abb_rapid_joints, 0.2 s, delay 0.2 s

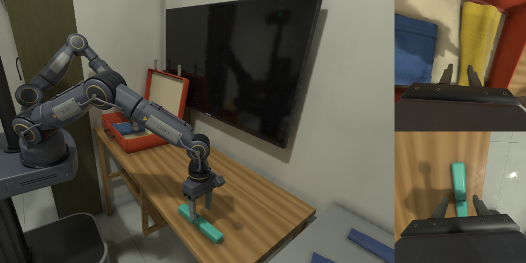R joints 46 47 -4 57 -18 55 42, 434 -672 67, 2 -14 -99, -99 -13 0, 61. L joints -12 46 -1 100 -21 27 32, 514 77 76, 18 -19 -96, 8 -97 21, 35. Torso joints 494. Base. Camera 64 -1089 581, 57 72 -39, 80 -60 6
T_ROB_R: MoveAbsJ [46.3,47.3,-3.9,56.6,-17.9,55.2,41.7], vmax, fine, tool0;
T_ROB_R: g_MoveTo 60.5;
T_ROB_L: MoveAbsJ [-11.6,45.7,-1.3,99.7,-20.9,27.3,32.4], vmax, fine, tool0;
T_ROB_L: g_MoveTo 34.8;
Set_torso [493.8];
Set_base [0.0,0.0,0.0];

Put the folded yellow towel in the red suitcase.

T_ROB_L: MoveAbsJ [-11.8,50.5,-2.3,97.9,-21.3,24.2,33.0], vmax, fine, tool0;
Set_base [0.0,0.1,0.0];
